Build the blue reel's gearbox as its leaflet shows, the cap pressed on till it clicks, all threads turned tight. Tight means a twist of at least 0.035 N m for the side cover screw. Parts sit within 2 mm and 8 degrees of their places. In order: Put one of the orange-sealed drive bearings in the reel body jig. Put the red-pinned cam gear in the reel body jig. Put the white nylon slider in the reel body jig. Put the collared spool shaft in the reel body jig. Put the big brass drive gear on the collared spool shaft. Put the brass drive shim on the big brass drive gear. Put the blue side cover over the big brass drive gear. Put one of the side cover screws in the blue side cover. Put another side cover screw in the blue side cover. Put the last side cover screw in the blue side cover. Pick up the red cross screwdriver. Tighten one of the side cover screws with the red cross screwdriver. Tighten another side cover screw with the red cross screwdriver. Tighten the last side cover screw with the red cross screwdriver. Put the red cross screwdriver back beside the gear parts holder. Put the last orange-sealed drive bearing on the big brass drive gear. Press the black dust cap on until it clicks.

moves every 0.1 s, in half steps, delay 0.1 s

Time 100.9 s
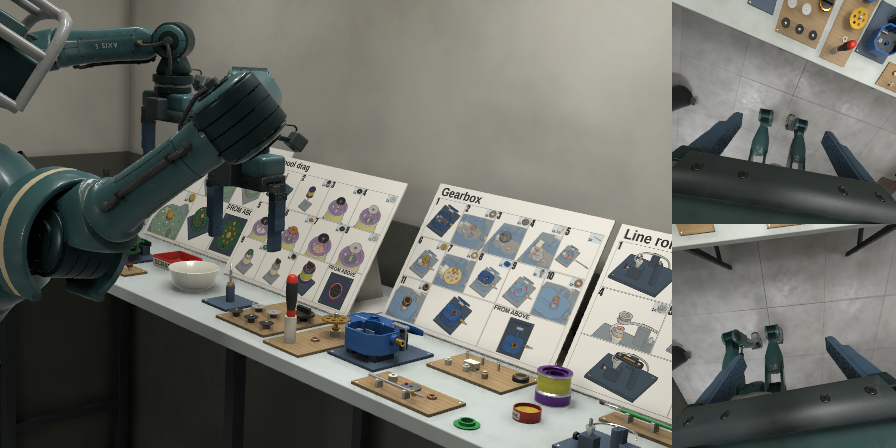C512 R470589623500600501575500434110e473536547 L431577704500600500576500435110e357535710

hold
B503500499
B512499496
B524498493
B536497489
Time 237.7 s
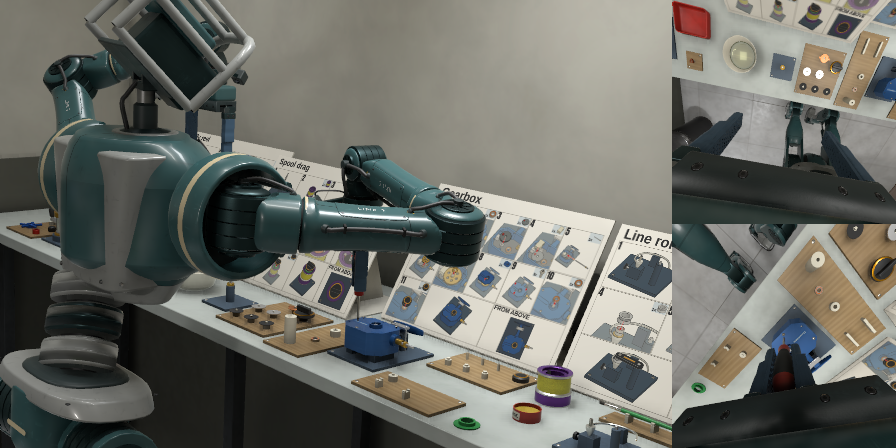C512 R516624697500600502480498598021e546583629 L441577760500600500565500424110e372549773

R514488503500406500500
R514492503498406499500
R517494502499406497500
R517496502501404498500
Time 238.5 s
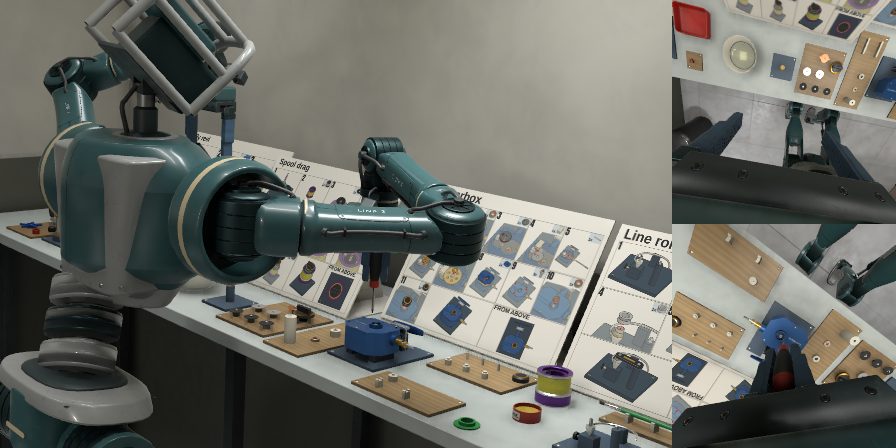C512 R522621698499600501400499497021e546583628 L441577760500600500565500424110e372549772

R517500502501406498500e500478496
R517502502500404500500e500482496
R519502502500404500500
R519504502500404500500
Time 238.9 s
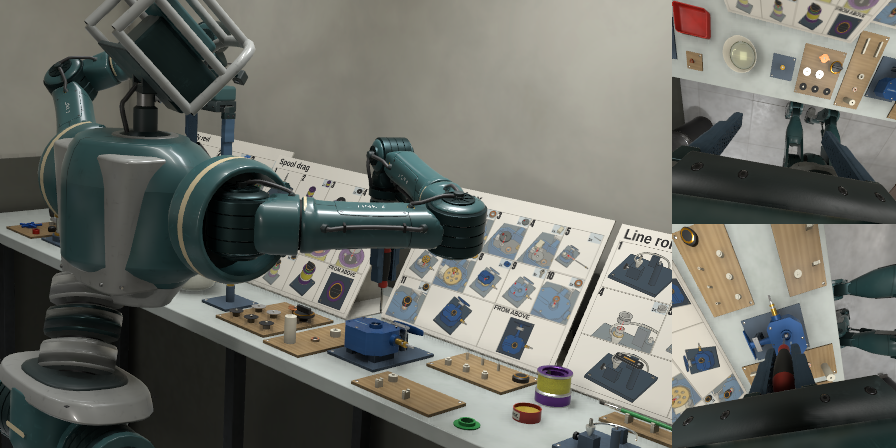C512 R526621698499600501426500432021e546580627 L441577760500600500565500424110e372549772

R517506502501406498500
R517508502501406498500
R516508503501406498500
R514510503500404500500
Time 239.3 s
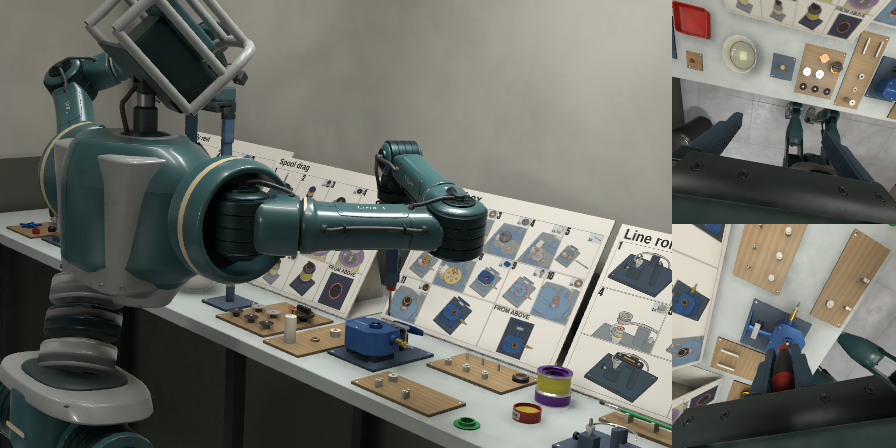C512 R530622699500600501488501401021e546581626 L441577760500600500565500424110e372549772

R511512501500408500500
R506512501500420500500
R504510502501438498500
R502506501501464498500
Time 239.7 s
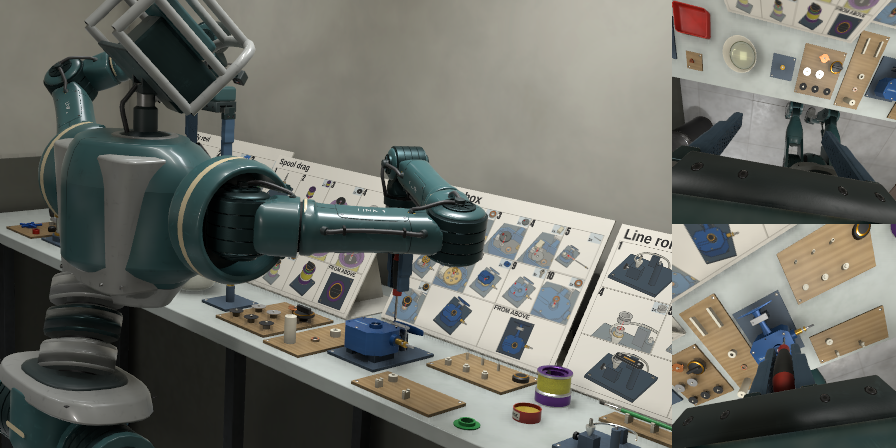C512 R533625699500600501552501415021e546583626 L441577760500600500565500424110e372549772

hold
hold
hold
R500510500
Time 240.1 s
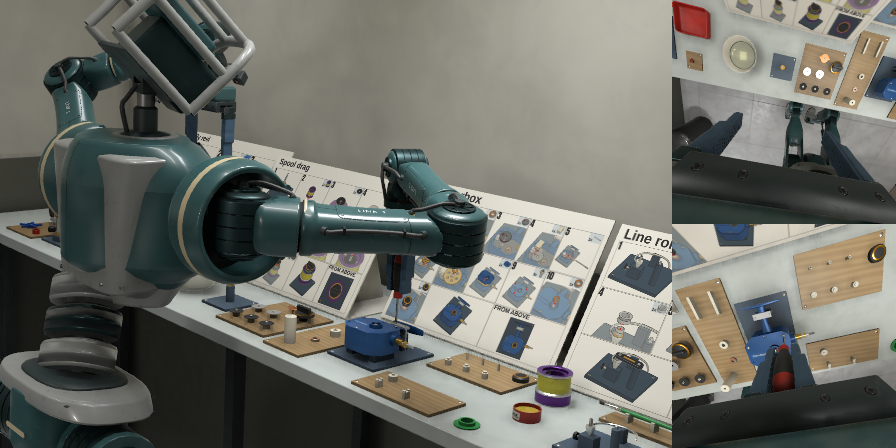C512 R533625699500600501565501424021e546583626 L441577760500600500565500424110e372549772

R500516500499508502500
R500514500499546502500
R501510498500588500500e500496500
R499510497500608500500
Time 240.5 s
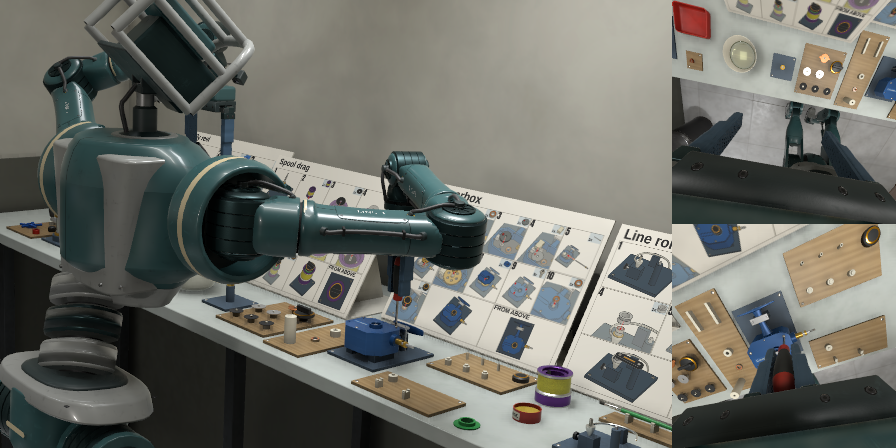C512 R533627699500600501546501411021e546584626 L441577759500600501565500424110e372549772

R499510497499612502500
R499510497499612502500
R498510499499612502500
R498510499497612501500
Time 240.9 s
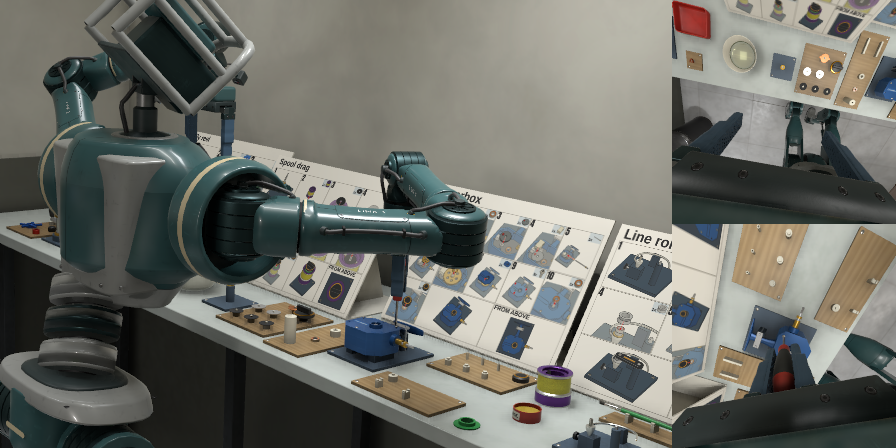C512 R533627699500600502466502406021e546583625 L441577760500600500565500424110e372549772

R498510499497614501500
R498510499499614502500
R498510499499612502500
R498510499499612502500
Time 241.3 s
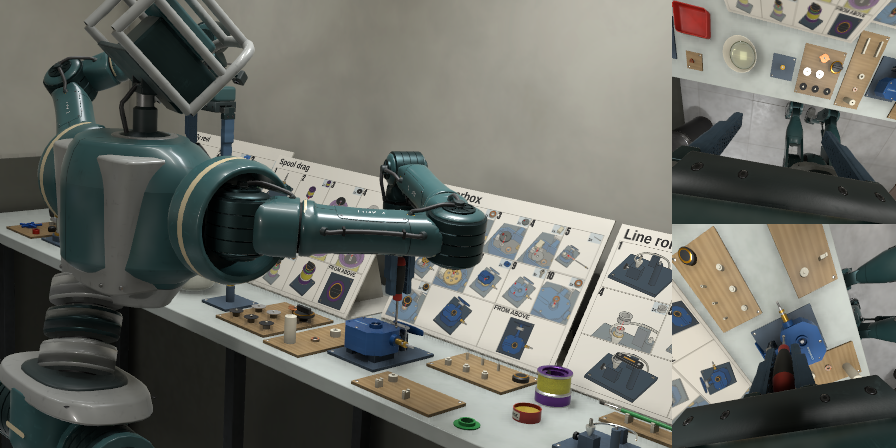C512 R533627699500600501407501463021e546584626 L441577759500600500565500424110e372549772

R500510500499614502500
R500508500499612502500
R500508500499612502500e500498500
R500508500499612502500
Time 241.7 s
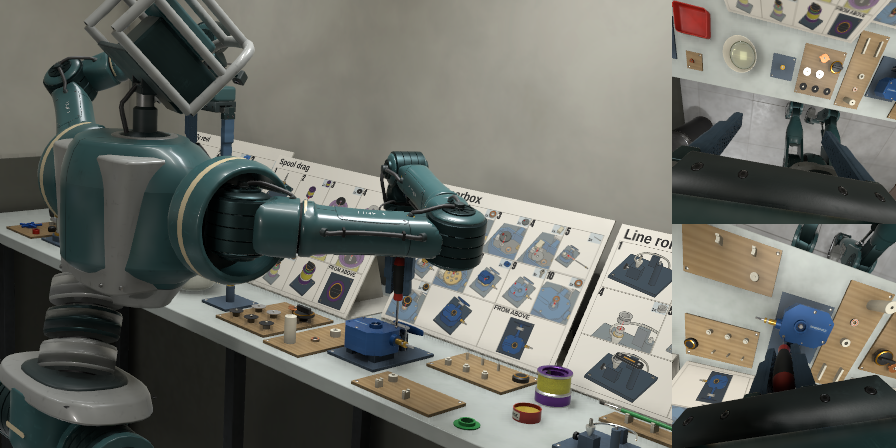C512 R533627699500600501410500543021e546584626 L441577760500600500565500424110e372549772

R499508497500614500500
R499508497500614500500
R499508497499614502500
R501508498498612504500
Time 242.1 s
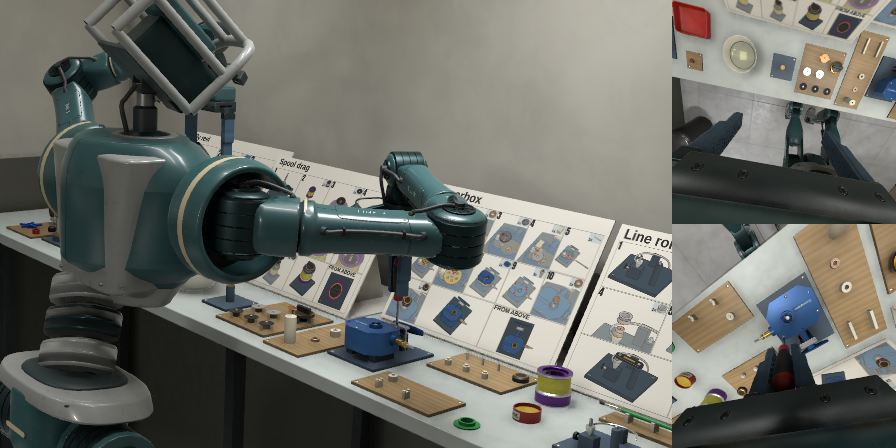C512 R533627699501600502472498596021e546584626 L441577760500600500565500424110e372549772

R500508500496606503500
R500502500497566501500
R500498500498516499500
R500496500500458500500
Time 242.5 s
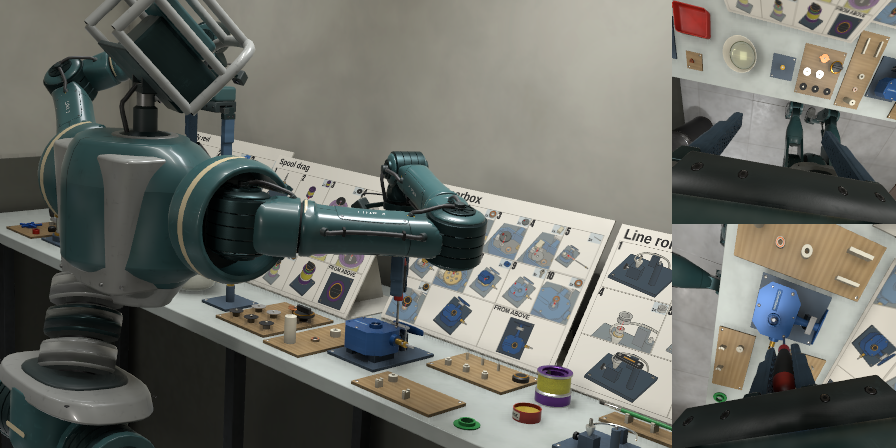C512 R533627699500600501530499595021e546584626 L441577760500600500565500424110e372549772

R500496500500410500500
R500498500500390500500
R500500500500386500500e501492498
R500500500500386500500
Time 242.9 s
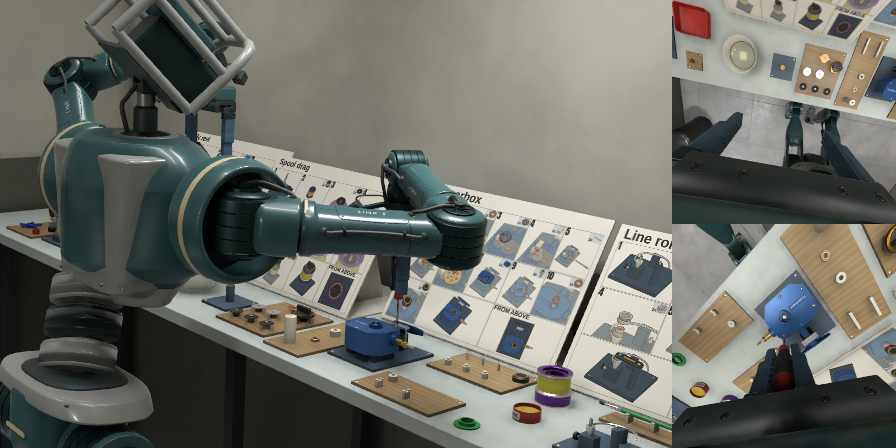C512 R533626699500600501476499597021e546584626 L441577760500600500565500424110e372549772

R500500500500386500500
R500500500500384500500
R500500500500384500500
R500500500500386500500
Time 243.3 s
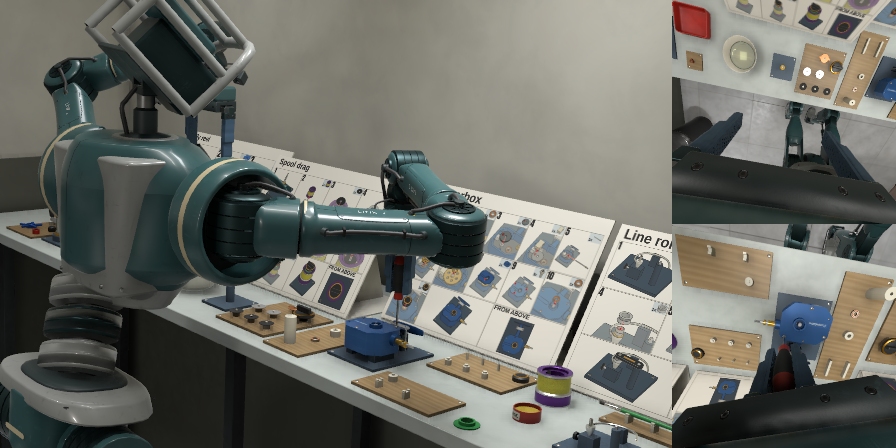C512 R533626699500600500406500535021e546584626 L441577760500600500565500424110e372550772

R500500500500386500500
R500500500500384500500
R500500500500384500500
R500500500500384500500
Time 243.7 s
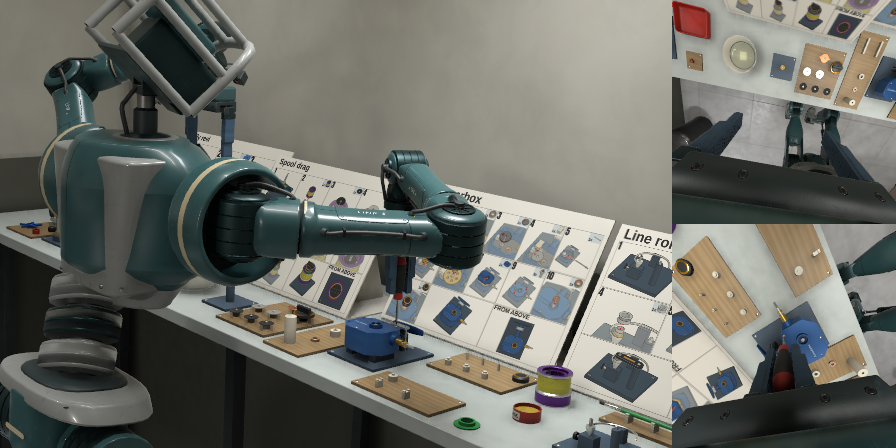C512 R533626699500600500412500452021e546584626 L441577760500600500565500424110e372550772

R500500500500384500500e500494500
R500500500500384500500
R500498500500384500500
R500500500500386500500
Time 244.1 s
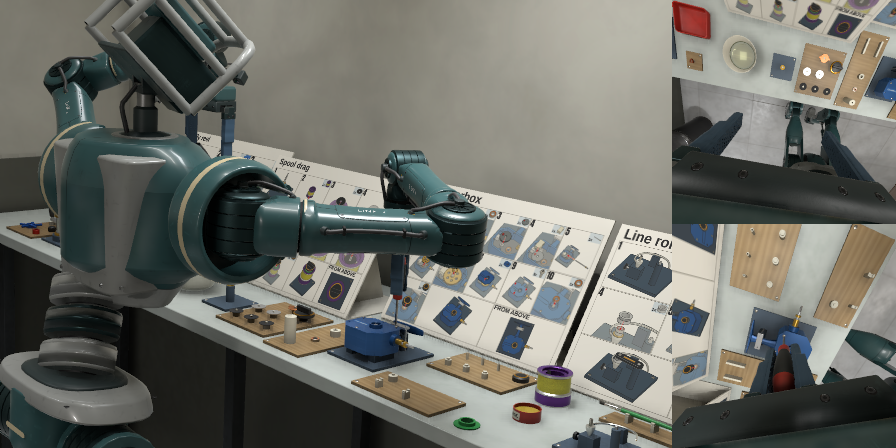C512 R533626699500600500480500402021e546583626 L441577760500600500565500424110e372549772

R500500500500386500500
R500500500500384500500
R500500500500384500500
R500500500500384500500
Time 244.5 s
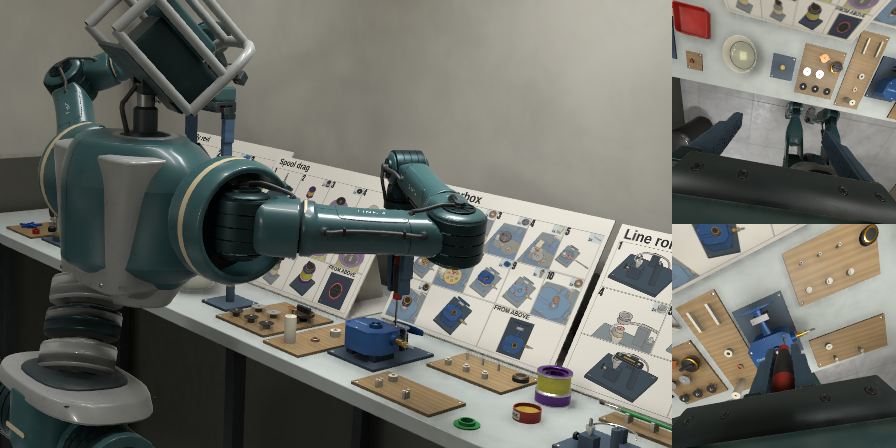C512 R533626699500600501562501421021e546584626 L441577760500600500565500424110e372549772

R500500500500392500500
R500500500500432500500
hold
hold
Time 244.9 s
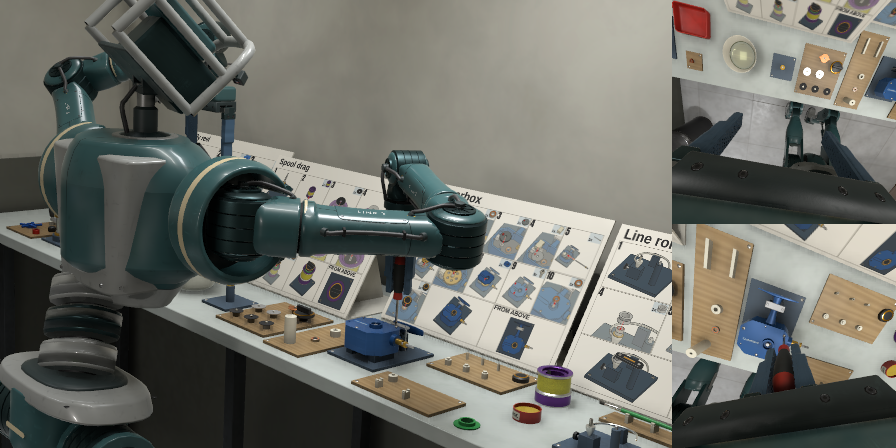C512 R533626699500600501596500471021e546584626 L441577760500600500565500424110e372549772

R500500500500500500500
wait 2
R500506500
R500512500500506500500
R500510500500546500500
R501510498500590500500e500496500
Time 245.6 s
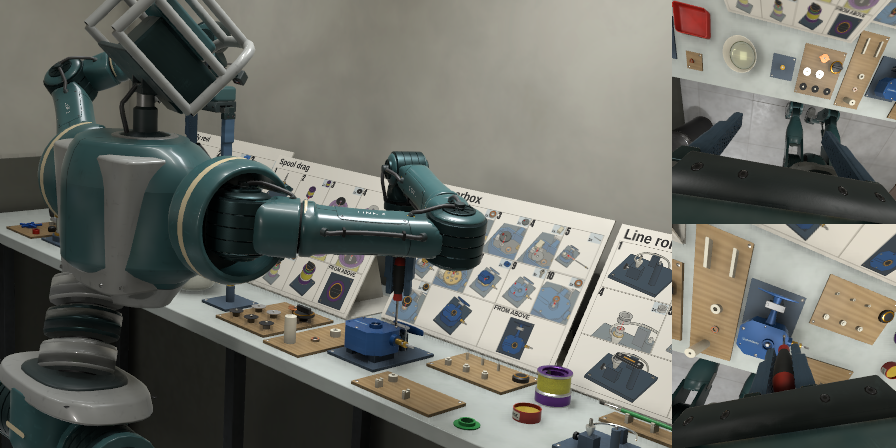C512 R533627699500600501595500470021e546584626 L441577760500600500565500424110e372549772

R501510498500612500500
R501510498500616500500
R501510498499616502500
R499510497499616502500
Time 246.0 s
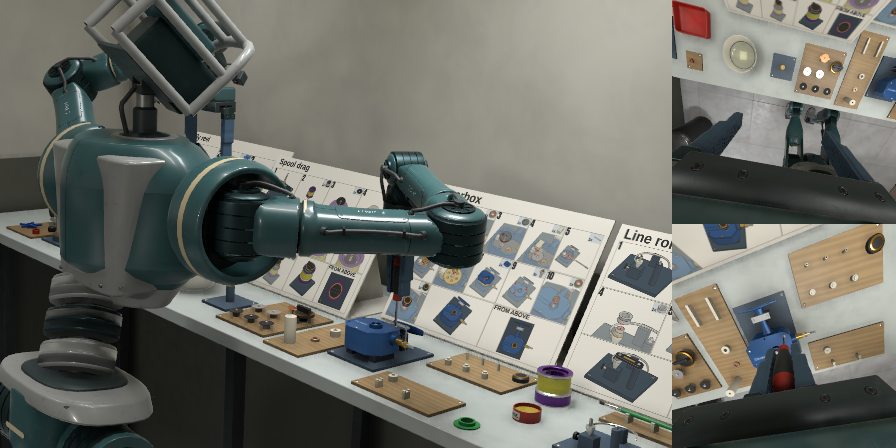C512 R533627699500600501550501413021e546584626 L441577760500600500565500424110e372549772

R499510497499616502500
R499510497499616502500
R499510497499618502500
R496508498497616501500
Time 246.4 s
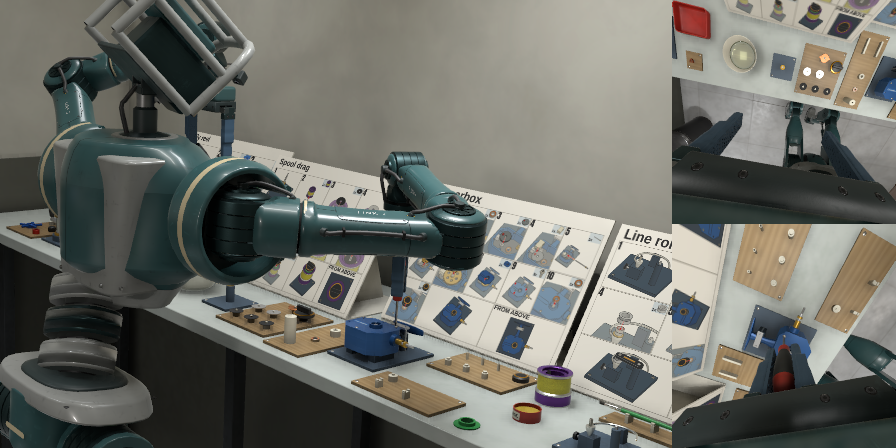C512 R533627699500600502467502406021e546584626 L441577760500600500565500424110e372549772

R498508499497616501500
R498508499499616502500
R498508499499616502500
R498508499499616502500
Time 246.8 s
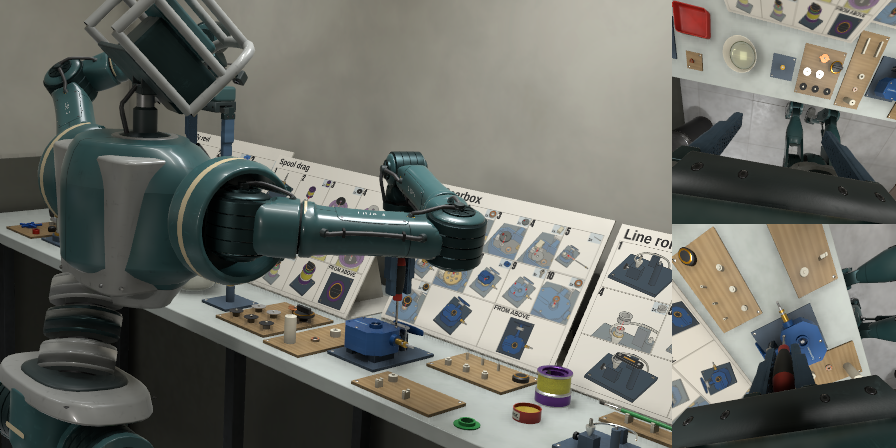C512 R533627699501600501407501464021e546585626 L441577760500600500565500424110e372549772

R498508499499616502500e500498500
R498508499499616502500
R499508497499618502500
R499508497499618502500
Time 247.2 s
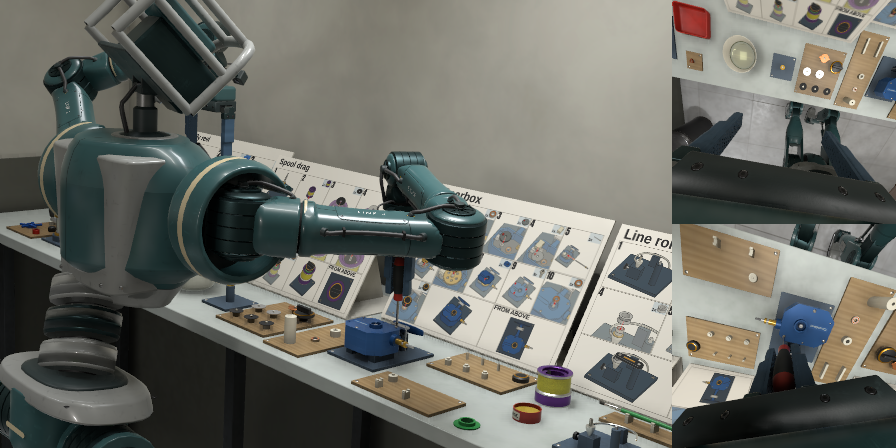C512 R533627699501600501412500547021e546584626 L441577759500600501565500424110e372549772

R498508499499616502500
R498508499499616502500
R498508499499616502500
R500506500499608502500
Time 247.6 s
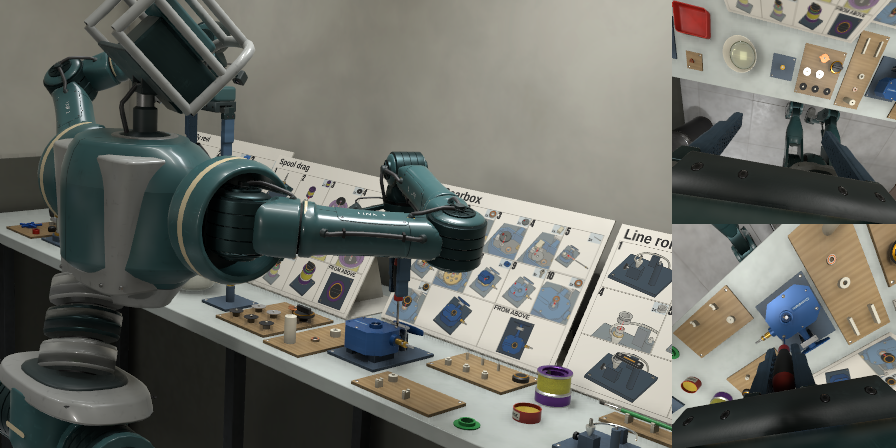C512 R533627699500600501479499598021e546585626 L441577760500600500565500424110e372549772

R500502500499568502500
R500496500499518502500
R500496500500458500500
R500496500501410498500
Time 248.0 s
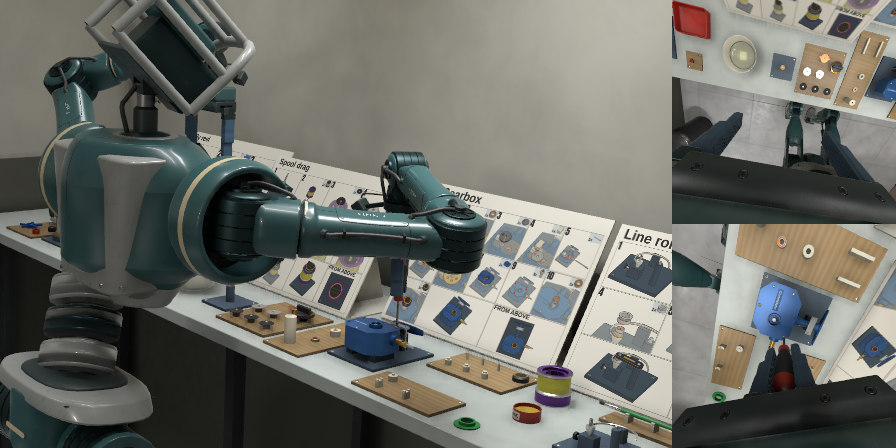C512 R533627699500600501528499596021e546585626 L441577760500600500565500424110e372549772

R500498500501390498500
R500498500500386500500
R500500500498384499500e501492498
R500500500500386500500
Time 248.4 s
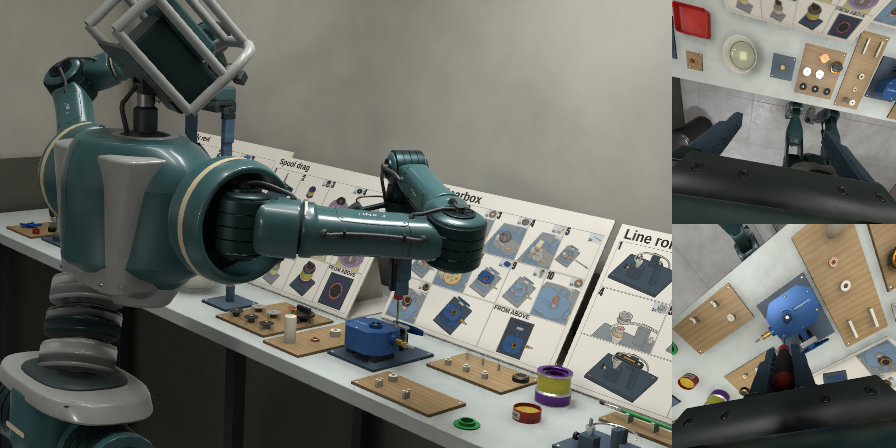C512 R533626699500600501455499589021e546585626 L441577760500600500565500424110e372549772

R500500500500386500500
R500500500500386500500
R500500500500384500500
R500500500500384500500
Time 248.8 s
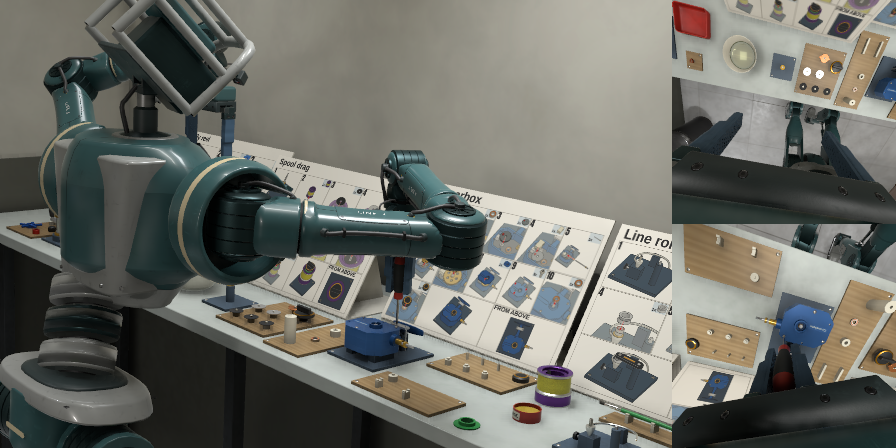C512 R533626699500600501403500524021e546584626 L441577760500600500565500424110e372549772

R500500500500386500500
R500500500500386500500
R500500500500384500500
R500500500500384500500
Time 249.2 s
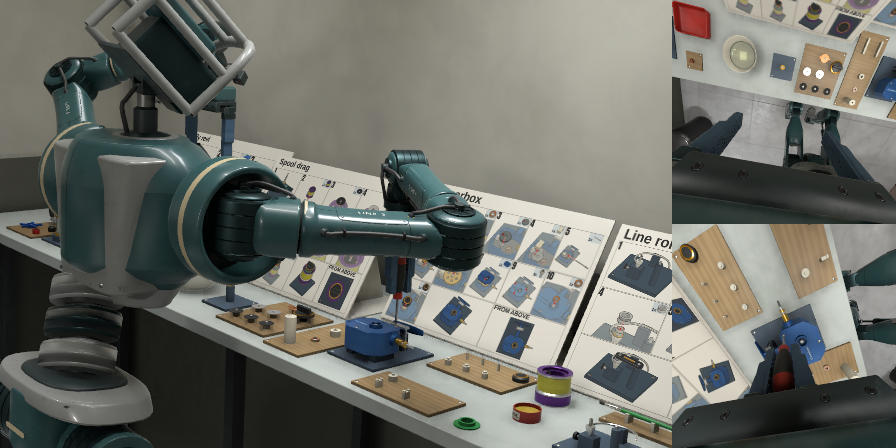C512 R533626699500600501419500442021e546585626 L441577760500600500565500424110e372549772

R500500500500386500500
R500500500500386500500e500496500
R500500500500384500500
R501500498500384500500
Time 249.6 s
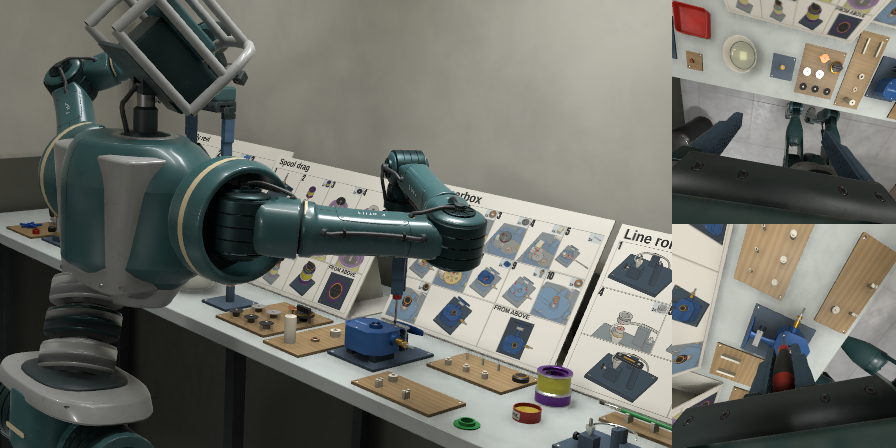C512 R533626699500600501491500400021e546585626 L441577760500600500565500424110e372549772

R501502498500386500500
R500500500500386500500
R499500502500386500500
R500500500501392498500
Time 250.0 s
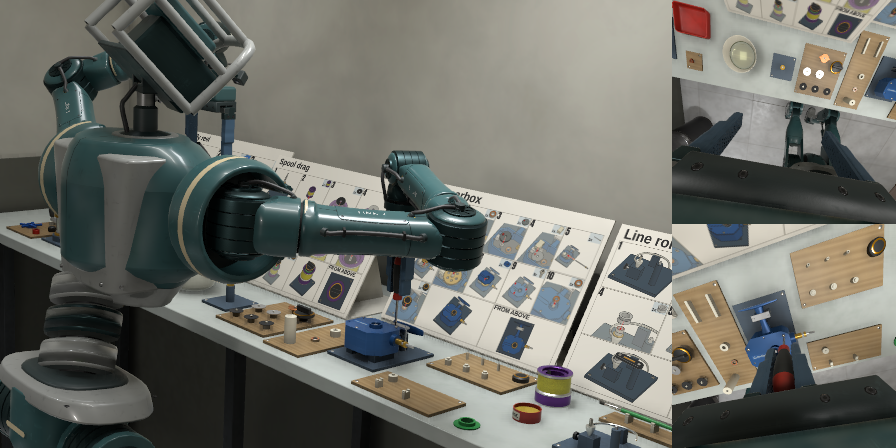C512 R533626699500600501570501428021e546585626 L441577760500600500565500424110e372549772

R500500500501432498500
R500498500500476500500
hold
hold
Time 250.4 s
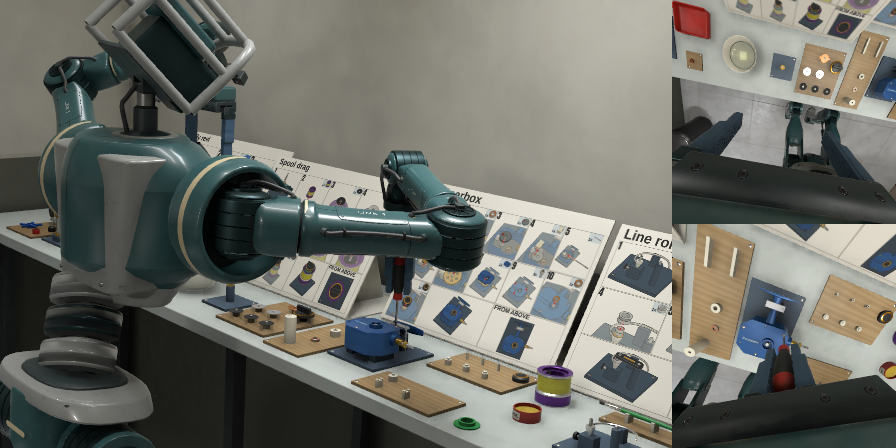C512 R533626699500600501596500472021e546585626 L441577760500600500565500424110e372549772

R502508501
R501514503500508500500
R500510500500548500500
R500510500500590500500e500500500
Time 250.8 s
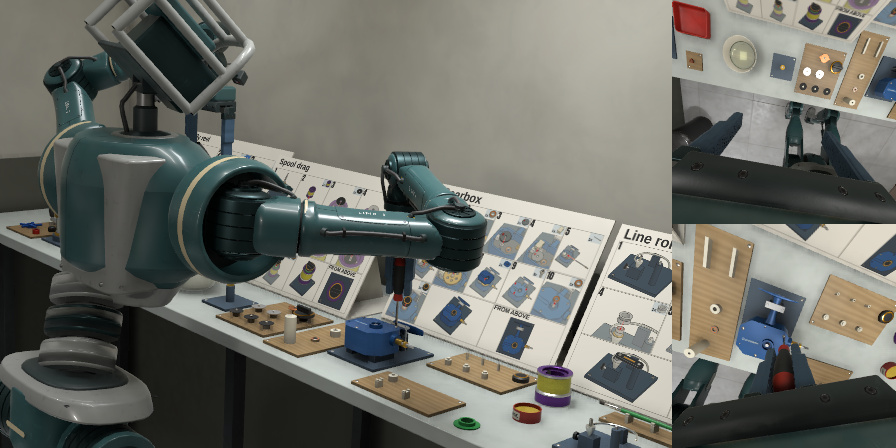C512 R533627699500600501595500470021e546585626 L441577759500600500565500424110e372549772

R501510498500610500500e501500494
R501510498500616500500e501504494
R501510498502618501500e501504494
R499510497499616502500
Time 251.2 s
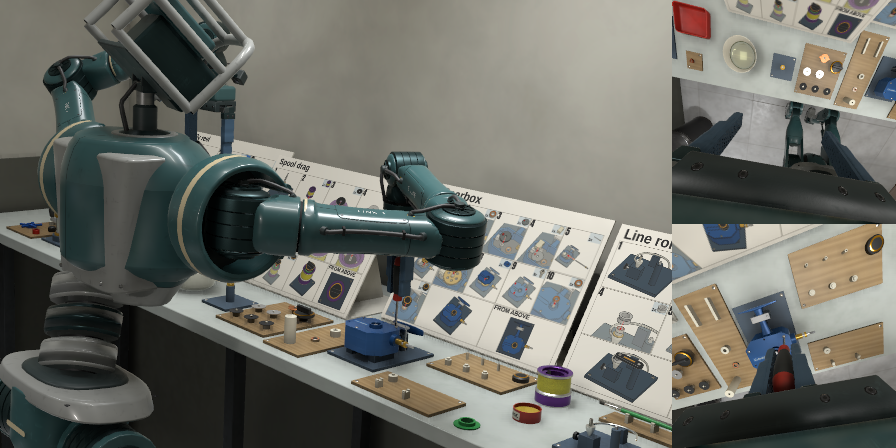C512 R533627699501600501550500413021e546584626 L441577759500600501565500424110e372549773

R499510497499616502500
R498510499499616502500
R498510499499616502500
R498508499499618502500
